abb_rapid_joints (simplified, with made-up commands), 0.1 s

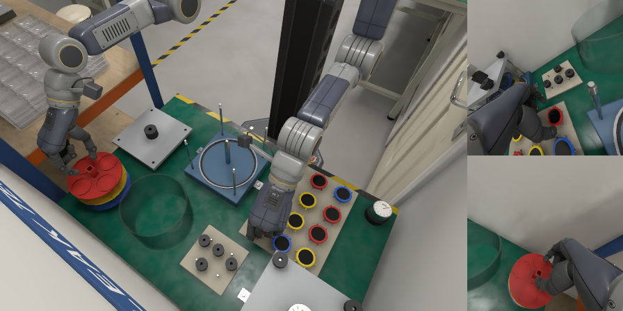R joints -1 47 8 44 8 -55 -5, 703 -176 147, 0 19 -98, 100 0 0, 21, tips 15 22 124, 15 72 125, 6 44 74, -10 40 66, -21 39 60. L joints 11 18 -12 71 -1 -51 10, 571 218 53, 1 -4 -100, -99 -14 0, 35, tips 15 -12 124, 15 -81 125, 6 -44 74, -10 -40 66, -22 -39 60. Torso joints 718. Base. Camera 783 305 691, -44 -32 -84, -56 83 -2
T_ROB_R: MoveAbsJ [-0.8,47.5,7.5,44.3,8.3,-55.2,-4.7], v10, fine, tool0;
T_ROB_R: g_MoveTo 21.3;
T_ROB_R: Set_thumb [15.0,21.6,124.0];
T_ROB_R: Set_index [15.1,72.3,125.2];
T_ROB_R: Set_middle [6.3,43.5,74.3];
T_ROB_R: Set_ring [-10.0,40.2,66.0];
T_ROB_R: Set_little [-21.4,39.4,59.9];
T_ROB_L: MoveAbsJ [11.0,17.8,-12.0,71.2,-0.6,-51.5,10.4], v10, fine, tool0;
T_ROB_L: g_MoveTo 34.9;
T_ROB_L: Set_thumb [14.7,-12.4,124.3];
T_ROB_L: Set_index [15.0,-81.0,125.1];
T_ROB_L: Set_middle [6.1,-43.6,74.1];
T_ROB_L: Set_ring [-9.7,-40.2,66.0];
T_ROB_L: Set_little [-21.6,-39.2,59.7];
Set_torso [718.4];
Set_base [0.0,0.0,0.0];

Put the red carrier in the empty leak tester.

T_ROB_R: MoveAbsJ [-0.5,47.4,7.6,43.5,9.0,-54.6,-5.9], v40, fine, tool0;
T_ROB_R: g_MoveTo 21.5;
T_ROB_R: Set_thumb [14.8,21.5,124.0];
T_ROB_R: Set_index [14.5,72.7,125.3];
T_ROB_R: Set_middle [6.3,43.3,74.7];
T_ROB_R: Set_ring [-10.0,40.2,65.3];
T_ROB_R: Set_little [-21.0,39.6,60.1];
T_ROB_L: g_MoveTo 34.8;
T_ROB_L: Set_thumb [14.7,-12.2,124.3];
T_ROB_L: Set_index [14.9,-81.2,125.1];
T_ROB_L: Set_middle [6.1,-43.6,73.5];
T_ROB_L: Set_little [-20.6,-39.4,59.7];
